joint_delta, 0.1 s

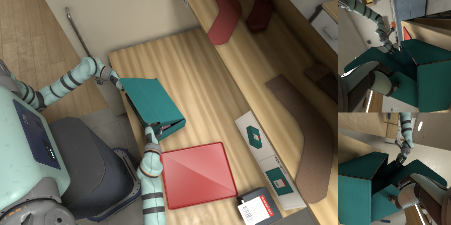R joints 27 53 -58 121 -6 -18 10, 414 -69 129, 81 25 -52, -10 95 31, 0, tips 12 35 102, 17 44 104, 4 45 103. L joints -4 13 0 118 92 -69 -91, 416 152 129, 81 -27 -52, 11 94 -31, 0, tips 13 -37 101, 17 -46 104, 4 -48 103. Torso joints 348. Base. Camera 281 -315 912, 23 33 -92, 85 -53 2

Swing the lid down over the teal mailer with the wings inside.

R454475522480445532478500t505525486i498480488m500491496 L481498491481517531426500t503488495i499512495m500504498 B500500500
